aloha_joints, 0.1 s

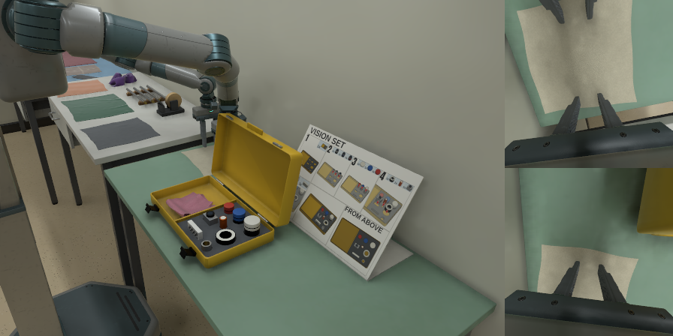R joints 78 7 -126 61 -83 52 -28, 667 -61 31, 0 0 -100, -99 10 0, 45. L joints 60 16 -83 60 65 -74 -50, 685 119 31, 0 0 -100, -100 10 0, 43. Torso joints 912. Base. Camera -88 -1262 743, 52 72 -47, 81 -58 1
[1.043, 0.281, -1.456, 1.051, 1.137, -1.291, -0.868, 0.34, 1.358, 0.121, -2.192, 1.069, -1.446, 0.901, -0.492, 0.35, 0.912, 0.000, 0.000, 0.000]

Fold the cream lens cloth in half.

[1.041, 0.281, -1.457, 1.050, 1.135, -1.289, -0.868, 0.34, 1.353, 0.118, -2.192, 1.060, -1.446, 0.899, -0.497, 0.35, 0.912, 0.000, 0.000, 0.000]
